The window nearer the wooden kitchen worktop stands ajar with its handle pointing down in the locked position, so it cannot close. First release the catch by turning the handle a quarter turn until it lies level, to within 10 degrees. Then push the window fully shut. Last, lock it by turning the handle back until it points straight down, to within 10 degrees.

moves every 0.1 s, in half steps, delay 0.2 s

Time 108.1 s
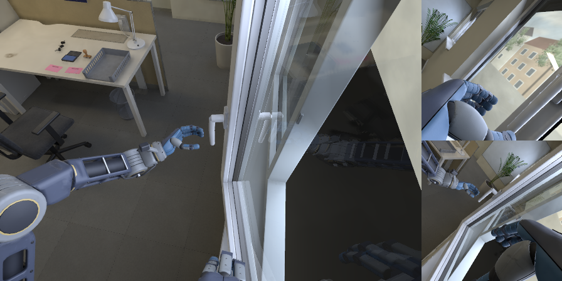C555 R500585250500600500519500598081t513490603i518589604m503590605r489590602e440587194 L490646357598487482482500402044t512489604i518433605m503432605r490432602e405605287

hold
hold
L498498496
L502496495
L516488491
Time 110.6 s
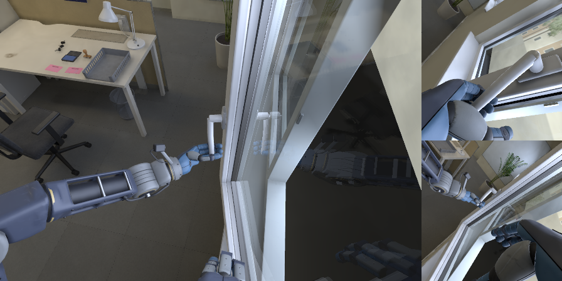C555 R500585250500600500519500598081t513490603i518589604m503590605r489590602e440587194 L504635337597477498486443419034t512483604i518434606m504438605r490438602e404592267

L511458468462500498500i499516497r500505500e466492490
L509458470462500498500e456498509
L509460475465500499500i499515498e447508530
L510464477472500501500r500503499
L508464482478500498500i499514498
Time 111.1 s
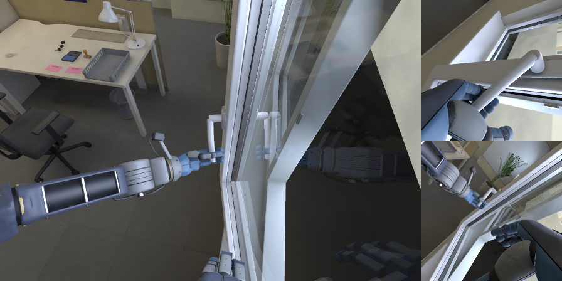C555 R500585250500600500519500598081t513490603i518589604m503590605r489590602e440587194 L505628333597478508486419443032t512483604i518438605m504438605r490440602e394591268

L506462483481500497500r500502500
L505460485480500498500r500501500
L505456485473500498500r501500500
L504452488467500498500
L503448490462500498500
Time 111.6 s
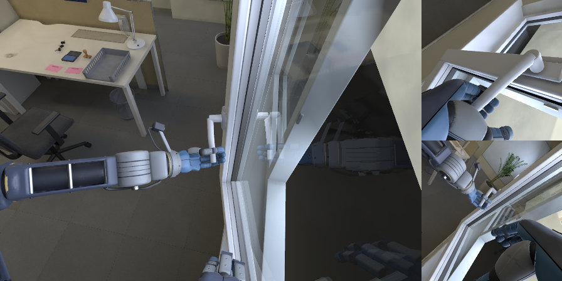C555 R500585250500600500519500598081t513490603i518589604m503590605r489590602e440587194 L506623331597480514487408463032t512483604i517438605m504438605r489440602e381603287

L503448492462500498500r500499500
L502450495467500498500
L504458498472502501500i500515498
L519466503481504501500
L539472506489506500500r499499500
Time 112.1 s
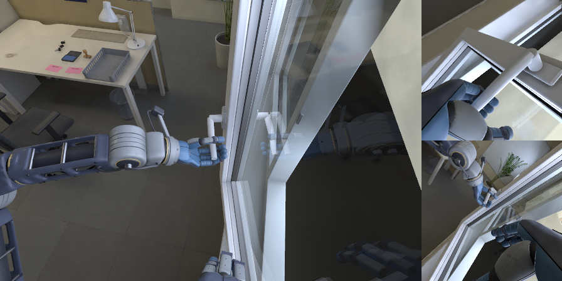C555 R500585250500600500519500598081t513490603i518589604m503590605r489590602e440587194 L506614331597485520486401494033t512483604i517437605m504438605r490439602e381612296

L561478506496508500500i500516497
L578482505500512500500r500499500
L583484503503514501500
L582488501503516501500
L576490497503516501500i499516498
